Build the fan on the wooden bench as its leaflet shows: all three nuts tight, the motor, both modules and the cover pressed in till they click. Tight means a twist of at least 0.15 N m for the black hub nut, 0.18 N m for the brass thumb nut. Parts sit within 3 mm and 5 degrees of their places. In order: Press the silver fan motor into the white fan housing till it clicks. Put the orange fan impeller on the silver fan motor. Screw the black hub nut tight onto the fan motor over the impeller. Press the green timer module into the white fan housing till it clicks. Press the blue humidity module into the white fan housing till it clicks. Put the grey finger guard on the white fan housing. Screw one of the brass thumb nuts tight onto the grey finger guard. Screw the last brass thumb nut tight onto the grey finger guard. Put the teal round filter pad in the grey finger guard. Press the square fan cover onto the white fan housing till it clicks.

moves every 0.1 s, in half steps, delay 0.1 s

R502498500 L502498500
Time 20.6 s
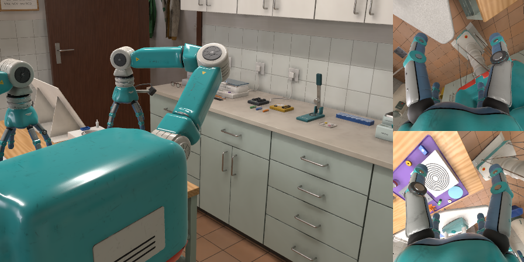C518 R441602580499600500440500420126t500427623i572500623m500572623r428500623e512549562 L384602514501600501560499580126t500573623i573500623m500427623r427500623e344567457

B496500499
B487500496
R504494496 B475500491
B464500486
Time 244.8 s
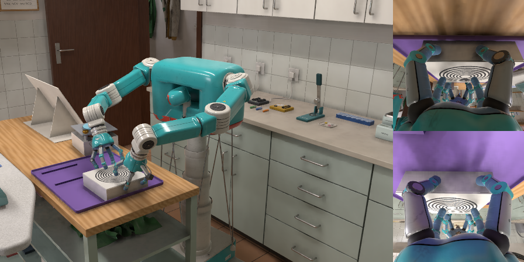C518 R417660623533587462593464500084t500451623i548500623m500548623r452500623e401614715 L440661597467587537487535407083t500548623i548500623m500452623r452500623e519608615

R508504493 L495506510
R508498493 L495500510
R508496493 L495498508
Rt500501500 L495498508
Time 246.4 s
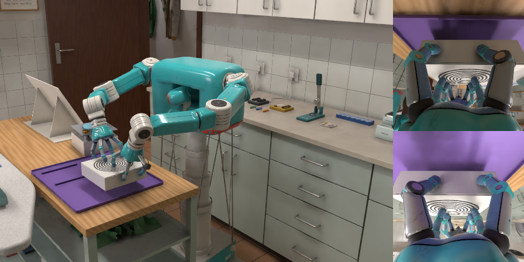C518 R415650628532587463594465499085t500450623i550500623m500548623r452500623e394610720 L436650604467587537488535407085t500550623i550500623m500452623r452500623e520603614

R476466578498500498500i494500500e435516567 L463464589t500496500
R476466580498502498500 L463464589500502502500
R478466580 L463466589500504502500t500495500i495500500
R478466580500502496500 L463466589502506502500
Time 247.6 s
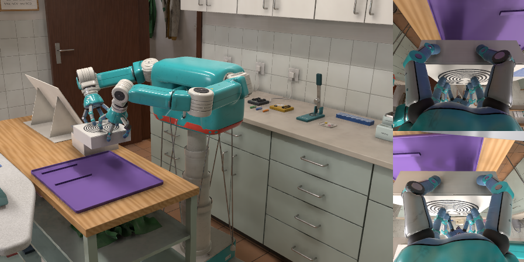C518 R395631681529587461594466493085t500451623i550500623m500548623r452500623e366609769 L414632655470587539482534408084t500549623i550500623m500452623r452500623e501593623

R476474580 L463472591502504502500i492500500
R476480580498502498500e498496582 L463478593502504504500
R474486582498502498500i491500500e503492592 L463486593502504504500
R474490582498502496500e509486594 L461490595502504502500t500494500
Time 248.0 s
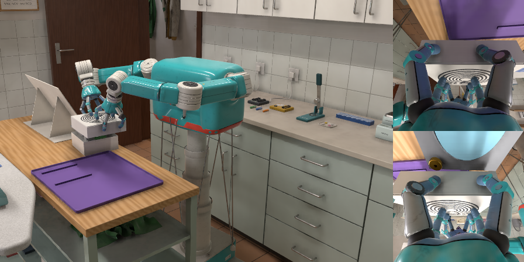C518 R388628699528587460593466491084t500451623i550500623m500548623r452500623e366606788 L407629673471587539479535408084t500549623i550500623m500452623r452500623e490590632

R474494582498502498500t500506500 L461492595502504502500
R474496582498504498500 L463494593502504504500i491500500
R474496582 L463496593502504504500
R476496578498502498500 L465496591
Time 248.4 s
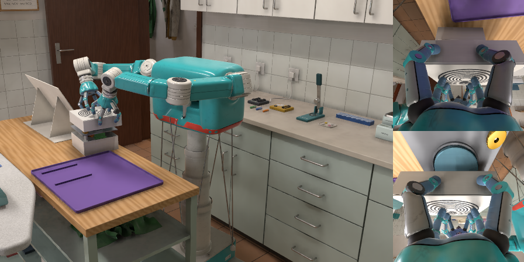C518 R381628718527587459593465488084t500451623i550500623m500548623r452500623e370600810 L399629691472587540477535409084t500549623i550500623m500452623r452500623e480589645

R484504557i490500500 L475504570i491500500
R494510531t500506501 L485508545
R501510510 L492508523i490500500
R504506500 L495504512
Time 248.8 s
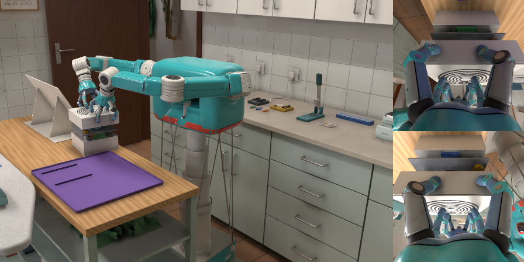C518 R377630727527587459593465488084t500451624i550500623m500548623r452500623e375595819 L395631700472587540477535409084t500549623i550500623m500452623r452500623e476590652

Ri490500500
Ri490500500
Rt500506499 L499494510t500494500
Ri489500500 Li489500500
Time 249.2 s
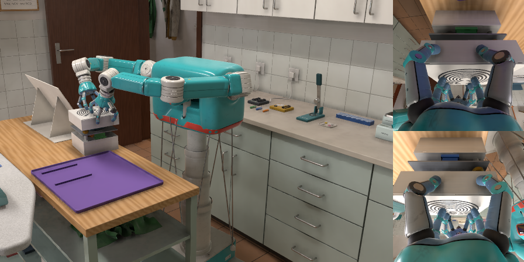C518 R377631727527587459593465488084t500451624i549500623m500548623r452500623e375595819 L395632700472587540477535409084t500549623i550500623m500452623r452500623e476590652

hold
hold
hold
hold
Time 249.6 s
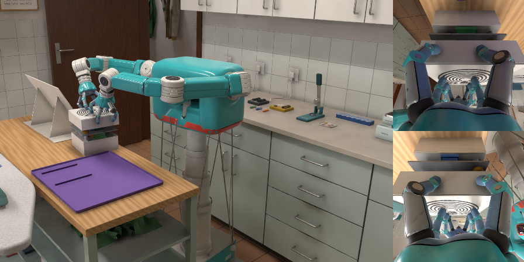C518 R377631727527587459593465488084t500451623i549500623m500548623r452500623e375595819 L395632700472587540477535409084t500549623i550500623m500452623r452500623e476590652

hold
R504516500 L497514514i488500500
R502536502t500505500 L495534516
R504532500 L495532514500500500500
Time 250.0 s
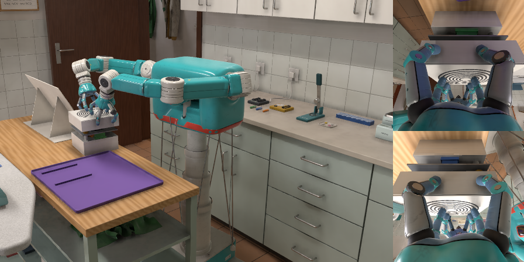C518 R377636728527587459593465488084t500451623i549500623m500548623r452500623e375597820 L395636701472587540477535409084t500549623i549500623m500452623r452500623e476592652

R506520498 L497518512
R508518495i488500500 L499514510
R508518495 L499518510
R508520495 L499520510
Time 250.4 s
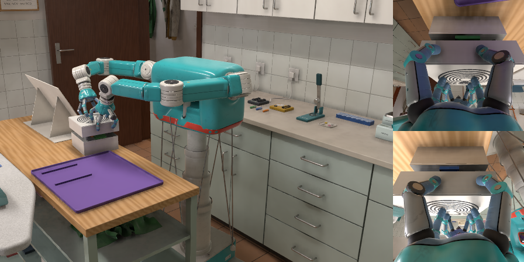C518 R377641728527587459593465488084t500451623i549500623m500548623r452500623e376599820 L394641701473588540477534409084t500549623i549500623m500452623r452500623e476595653

R508520495 L499518510
R508518495i488500499 L499516510
R508514497 L499514510i488500499
R506510496 L499508510
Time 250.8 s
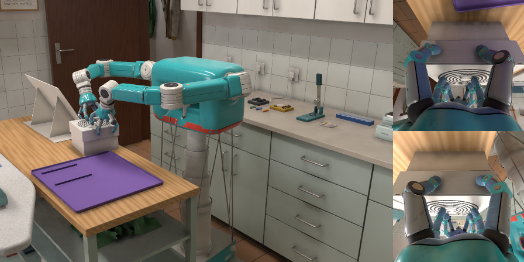C518 R377645728527587459593465488084t500451623i549500623m500548623r452500623e376601820 L394646701473588540477534409083t500548623i549500623m500452623r452500623e476597653

R508508495 L497506510
R506506494498500496500 L497506510t500495499
hold
L497506510502500502500i489500500
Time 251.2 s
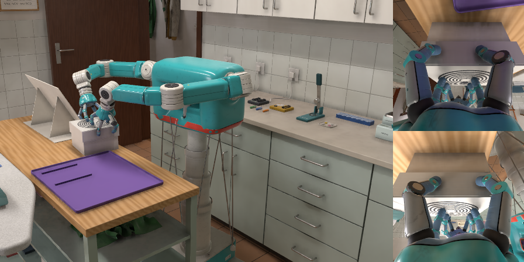C518 R377646728528587459593465488084t500452623i548500623m500549623r451500623e376602820 L395646701473588540477534409083t500548623i548500622m500451623r451500623e476598653

R508506493498500498500i490500500
Rt500504500r500500501 Lt500496500
R506504494 L497504510
R506498494 L497498510i489500501
R508492493 L497492510t500496501
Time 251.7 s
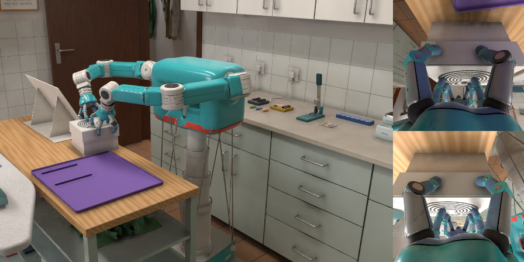C518 R377646728527587459593465488084t500452623i548500623m500549623r452500623e376601821 L395646701473587540477534409083t500548623i548500623m500451623r451500623e476598653

R508488493 L497488510
R508486495t500503500i490500500 L497486510t500496501
R508486495 L499486510t500496500
Ri490500500
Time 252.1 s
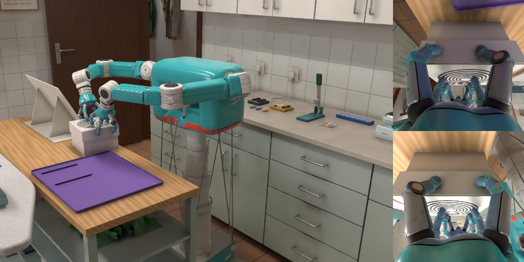C518 R377645728528587460593465488085t500451623i549500623m500549623r451500624e376601821 L394645701473588540477534409084t500548624i549500624m500451623r451500623e476597653

hold
hold
R506496496i490500500 L499496512i488500499
R506500496e500514498 L499500510t500497499
R506500498t500504500 L499498508
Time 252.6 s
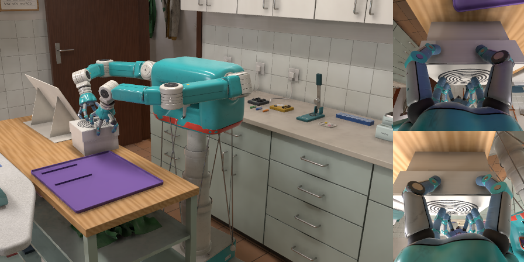C518 R376645728528587459593465488084t500451623i549500623m500549623r451500624e376602821 L394646701473588540477534409084t500548623i549500624m500451623r451500623e476597653

R504498500 L500496504
R500492504 L504490500t500497500
R499482508 L508482495
R499472510 L508472495t500499500i492500499
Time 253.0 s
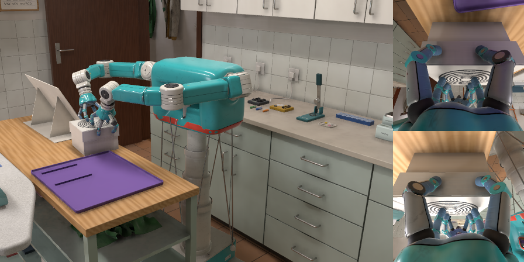C518 R376645729528587459593464489082t500454623i544500624m500549623r451500624e376601822 L395645701472587540476535409082t500546623i545500623m500451623r451500623e477597651

R499466512t500498500i497500500 L508464495t500502500
R501456514t500497500i500500499 L510454497t500503500i499500500
R503446516t500497500i506500500 L514444499i506500500
R510432523i508500500 L522434504i509500501
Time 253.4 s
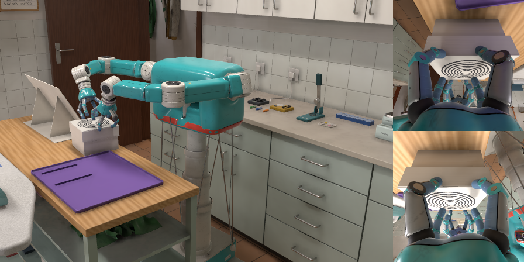C518 R376637731528587459593464489083t500453623i541500623m500549623r451500624e378594824 L397637700472587541477535409083t500548623i539500623m500451623r451500623e478592648

R516422529i507500500e522444522 L529424512i508500500
R518428527e520466521 L529428514i505500500
R514444523 L523442512
R509462515 L515462507
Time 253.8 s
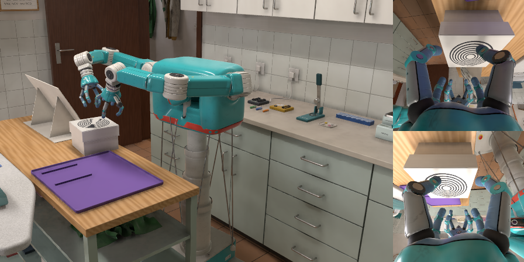C518 R379623736528587459593465489084t500452623i548500623m500549623r451500624e382586828 L402624702472587541477535409084t500549623i547500623m500451623r451500623e480585646

R507476510 L508476503i501500500
R504486504 L504486504
hold
L502498502
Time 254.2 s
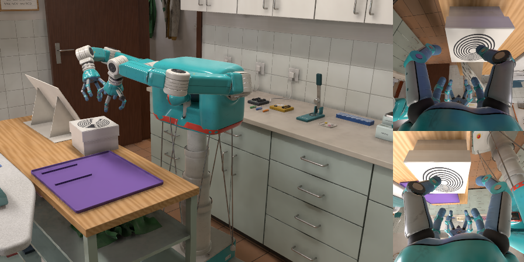C518 R380618738528587459593464489084t500452623i548500623m500549623r451500624e382586829 L404618703472587541476535409084t500549623i548500623m500451623r451500623e481582645

hold
hold
hold
hold
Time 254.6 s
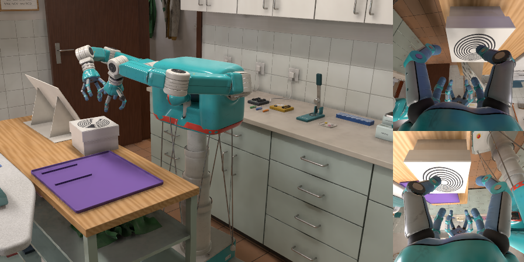C518 R380618738528587459593464489084t500452623i548500623m500549623r451500624e382586829 L404618703472587541476535409084t500549623i548500623m500451623r451500623e481582645

hold
hold
hold
hold
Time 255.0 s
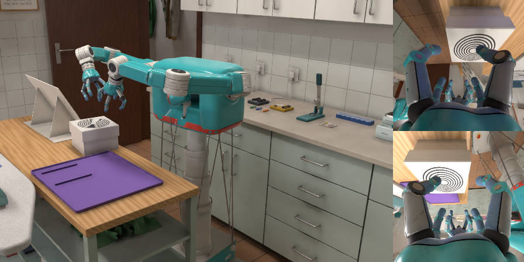C518 R380618738528587459593464489084t500452623i548500623m500549623r451500624e382586829 L404618703472587541476535409084t500549623i548500623m500451623r451500623e481582645

hold
hold
hold
hold
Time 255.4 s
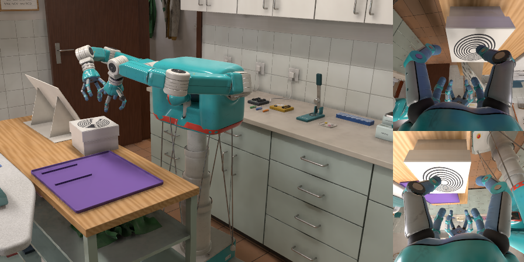C518 R380618738528587459593464489084t500452623i548500623m500549623r451500624e382586829 L404618703472587541476535409084t500549623i548500623m500451623r451500623e481582645

hold
hold
